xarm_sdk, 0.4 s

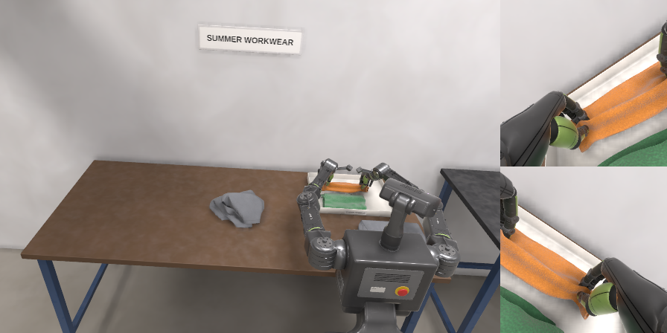R 730 -114 41, 9 9 -99, 100 -1 9, 0, tips 15 44 122, 20 59 125, 4 58 125, -13 52 122, -28 54 110. L 740 72 42, 8 -10 -99, -100 1 -8, 0, tips 12 -45 122, 21 -59 126, 3 -61 127, -12 -52 122, -27 -54 110. Base. Camera -948 496 1154, 85 0 -52, 3 -100 5
right.set_servo_cartesian([730.0, -114.1, 41.2, 174.9, -5.0, 89.8])
right.set_gripper_position(0)
right.move_thumb(15.1, 44.3, 122.1)
right.move_index(19.8, 58.8, 125.4)
right.move_middle(4.5, 58.1, 125.3)
right.move_ring(-13.0, 52.5, 122.1)
right.move_little(-27.8, 54.0, 109.5)
left.set_servo_cartesian([740.2, 72.2, 41.9, -175.3, -5.9, -91.1])
left.set_gripper_position(0)
left.move_thumb(12.2, -45.2, 121.7)
left.move_index(20.6, -59.0, 125.8)
left.move_middle(2.8, -60.8, 126.8)
left.move_ring(-12.4, -51.7, 122.0)
left.move_little(-27.3, -53.5, 109.6)
base.move(0.0, 0.0, 0.0)

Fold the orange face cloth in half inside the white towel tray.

right.set_servo_cartesian([733.2, -114.9, 28.4, 176.2, -4.7, 89.7])
right.move_thumb(20.2, 76.1, 102.6)
right.move_index(19.8, 35.9, 115.2)
right.move_middle(4.7, 46.3, 119.6)
right.move_ring(-12.8, 53.0, 121.6)
right.move_little(-27.7, 54.5, 109.5)
left.set_servo_cartesian([744.0, 72.4, 29.6, -176.2, -5.8, -90.9])
left.move_thumb(20.2, -77.6, 102.2)
left.move_index(19.9, -35.2, 115.1)
left.move_middle(4.7, -45.5, 119.8)
left.move_ring(-12.4, -51.8, 121.9)
left.move_little(-27.2, -53.5, 109.6)
base.move(-0.1, -0.1, 0.0)
